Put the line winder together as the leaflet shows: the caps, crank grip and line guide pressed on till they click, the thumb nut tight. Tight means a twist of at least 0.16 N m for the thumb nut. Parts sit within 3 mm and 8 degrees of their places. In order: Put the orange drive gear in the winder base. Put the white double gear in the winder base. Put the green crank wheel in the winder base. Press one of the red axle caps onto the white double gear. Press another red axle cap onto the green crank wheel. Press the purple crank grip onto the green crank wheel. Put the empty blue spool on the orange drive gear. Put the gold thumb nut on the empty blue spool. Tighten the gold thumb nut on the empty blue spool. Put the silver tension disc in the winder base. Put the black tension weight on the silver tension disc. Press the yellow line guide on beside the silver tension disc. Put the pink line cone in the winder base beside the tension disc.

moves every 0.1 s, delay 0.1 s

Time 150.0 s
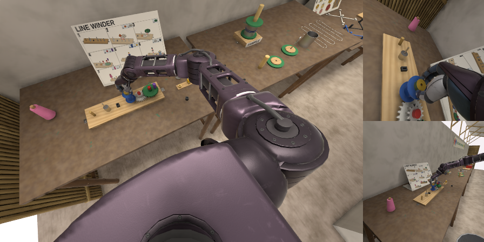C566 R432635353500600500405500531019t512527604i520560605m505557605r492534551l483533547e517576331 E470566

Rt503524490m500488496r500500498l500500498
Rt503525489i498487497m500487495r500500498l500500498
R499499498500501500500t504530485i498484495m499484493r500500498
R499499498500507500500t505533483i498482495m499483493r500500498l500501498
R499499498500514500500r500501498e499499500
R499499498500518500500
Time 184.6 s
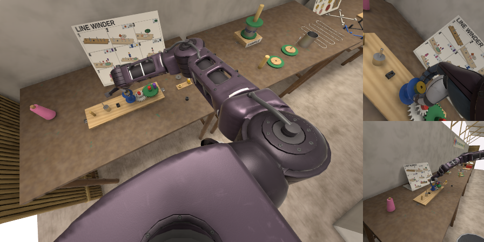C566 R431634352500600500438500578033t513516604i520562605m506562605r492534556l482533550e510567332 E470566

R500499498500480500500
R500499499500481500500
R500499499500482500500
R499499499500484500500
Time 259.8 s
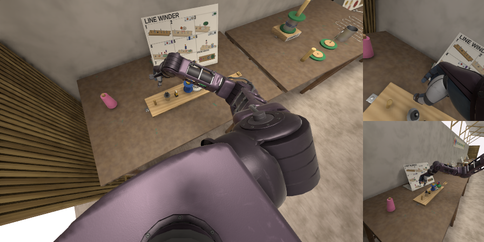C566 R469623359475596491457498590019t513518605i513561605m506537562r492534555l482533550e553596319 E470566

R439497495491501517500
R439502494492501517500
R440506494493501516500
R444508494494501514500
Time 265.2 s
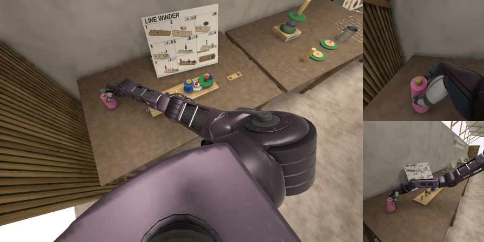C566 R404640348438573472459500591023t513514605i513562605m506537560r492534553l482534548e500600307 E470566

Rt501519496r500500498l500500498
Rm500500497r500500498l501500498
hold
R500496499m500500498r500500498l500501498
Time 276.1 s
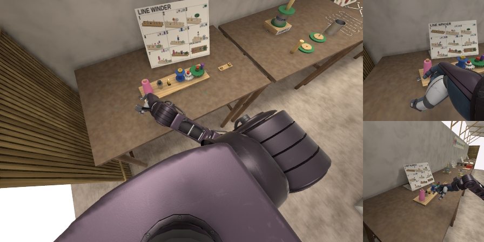C566 R458623326431572506508500600038t513505604i513574606m505537562r492534555l482533550e542623282 E470566

B465500500
B480500500
hold
hold
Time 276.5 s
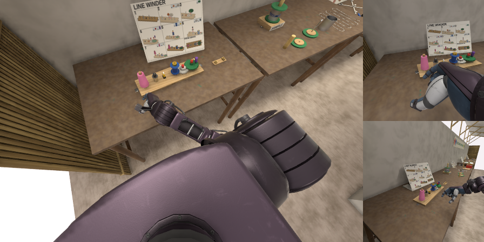C565 R458623327431572506508500600038t513505604i513574606m505537562r492534555l482533550e543623281 E470566

hold
hold
hold
hold
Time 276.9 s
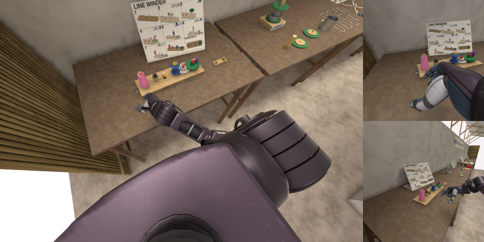C566 R458623326431572506508500600038t513505604i513574606m505537562r492534555l482533550e544623278 E470566

hold
hold
R505498507t500512500i500489500
R512496515500501500500
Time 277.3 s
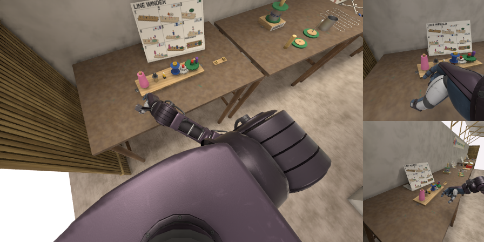C566 R459623326431572506508500600035t513507605i513572606m505537562r492534555l482533550e544623279 E470566

R520494526500502500500t500511500i500490500
R525493532500503499500t499500500i500498500
R531492539500504499500t500506499i500492499m501500499r500500499l500500499e524487523
R535492544500504499500t500502500i500495500m501500500r500500501l500499500
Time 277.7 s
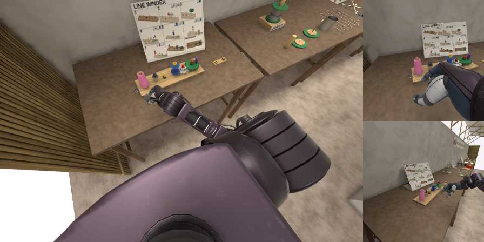C566 R467621336431572507511500599022t513515605i513563606m505537562r492534555l482533550e549621283 E470566

R537492547500505499500t500504500l500499500
R537493547500505499500t500503500i500496500r500500501l500500501
R537493546500505499500t500511498i501489497m500500498r500500498l500501498
R537494546500505499500t500501500i500501500m499500500r499500500l500501500e522481518
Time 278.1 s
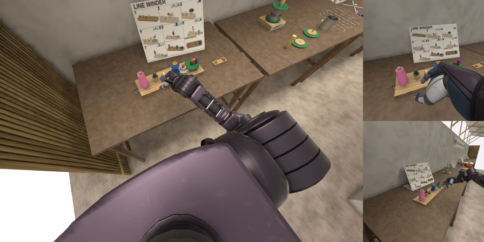C566 R481618354433573511517501599014t513520604i513557605m506537562r492534556l482532550e558615292 E470566

R537496546500506499500e520481517
R537498547501506499500t500495501i499507501r500500501l500500501e517482516
R537501547501506499500e514484514
R537503546500506499500
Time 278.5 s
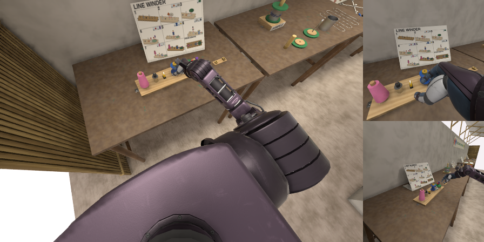C566 R495617373434574516524500597014t513521604i513558605m505537562r492534556l482533550e566608299 E470566

R537507545500506499500
R537510545500506499500
R536516544500506499500
R535519543500506499500
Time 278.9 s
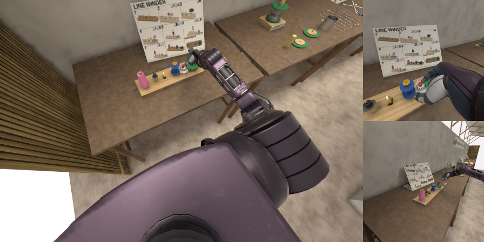C566 R510620390436574520531500595015t513520604i513559605m505537562r492534556l482533550e569602304 E470566

R533523540500506499500
R531526538500505499500
R527525533501504499500
R524523530501503499500
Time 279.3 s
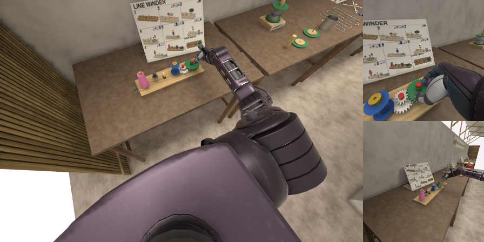C566 R523629406438575524537501593015t513520604i513559605m505537562r492534556l482533550e566599310 E470566

R519520525500503499500
R514518521
R506515516
R500512511
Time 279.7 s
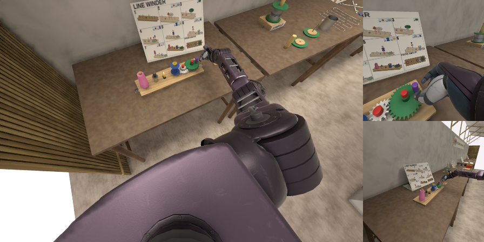C566 R530637416439575526540501592015t513520604i513559605m505537562r492534556l482533550e560595316 E470566

R497507506500501499500
R498502501
hold
hold
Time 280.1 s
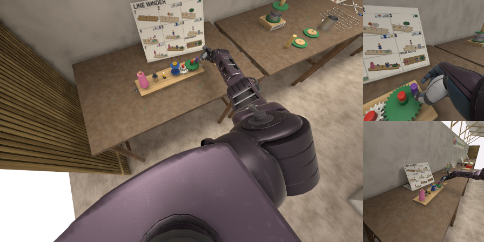C566 R530639419440575526541500591015t513520604i513559605m505537562r492534556l482533550e555593320 E470566

hold
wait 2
R499498498
hold
hold
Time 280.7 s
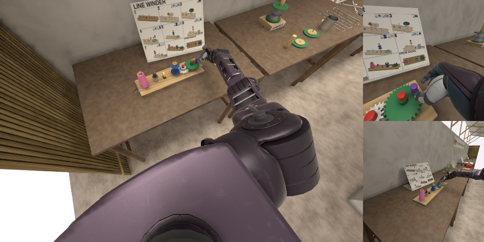C566 R530639419440576526541500591015t513520604i513559605m505537562r492534556l482533550e555593320 E470566

R499499498
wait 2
R498499501
R496499504
R495499506
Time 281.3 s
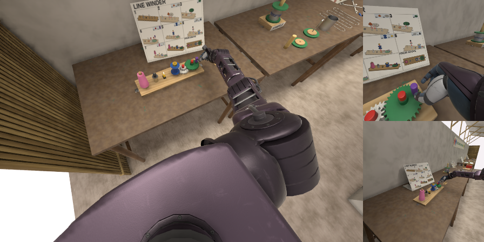C566 R530639419440576526541500591015t513520604i513559605m505537562r492534556l482533550e555593320 E470566

R496499506
R498499505
R499499504
hold
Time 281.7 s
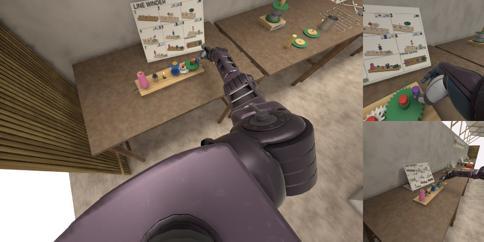C566 R529639422440575526541500591016t513519605i513559605m505537562r492534556l482533550e550591323 E470566

hold
Rt500501500
hold
hold
R502492495
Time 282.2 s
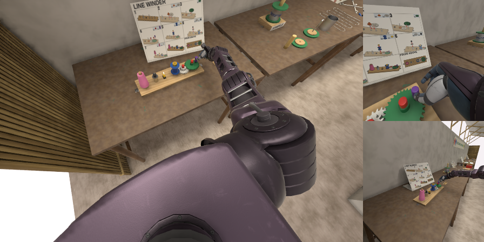C566 R529639422440576526541500591016t513519605i513559605m505537562r492534556l482533550e550590324 E470566

R504484491
R507474484501501500500
R508467478501502500500
R510462472501503501500e545502475
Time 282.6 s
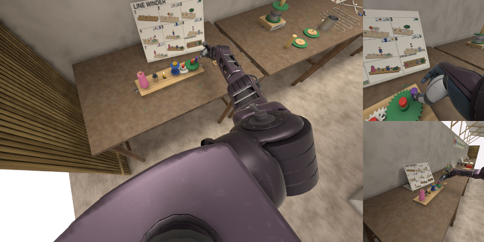C566 R530635419440576527541500591015t513520605i513559605m505537562r492534556l482533550e557592320 E470566

R511460467500504501500
R513465459500505502500
R515473453501506502500
R517486450501505501500
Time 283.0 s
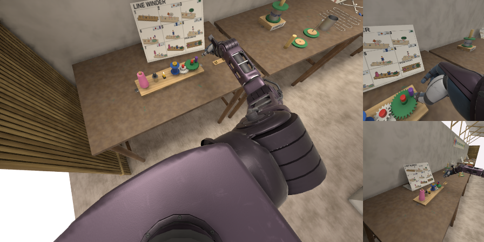C566 R535619406441575532547500588015t513520605i513559605m505537562r492534556l482533550e578593306 E470566

R517495452500504501500
R516502456500504501500
R514506461500504501500
R511507467
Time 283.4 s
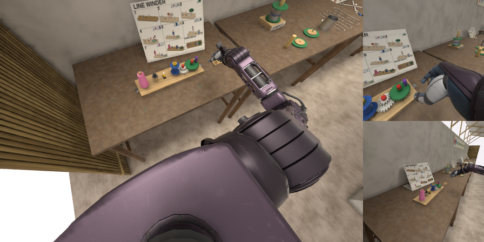C566 R541617390442574536552499585015t513520605i513559605m505537562r492534556l482533550e586594295 E470566

R509507473500502500500
R507504479
R505502484
R503499491
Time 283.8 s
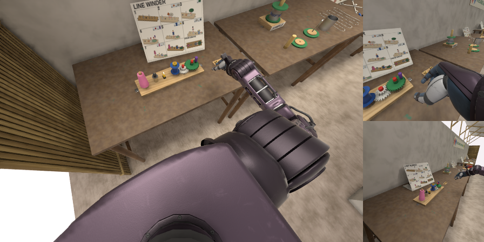C566 R545619379443573538555499583015t513520605i513559605m505537562r492534556l482533550e590596284 E470566

hold
hold
hold
hold
hold
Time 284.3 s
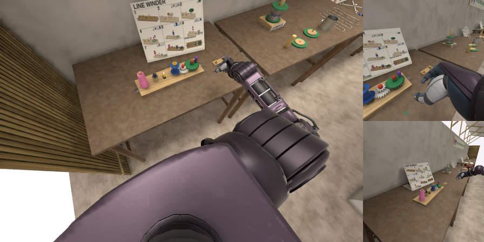C566 R546619377443573538555499583015t513520605i513559605m505537562r492534556l482533550e591596282 E470566

R498501500
hold
hold
R499500500
hold
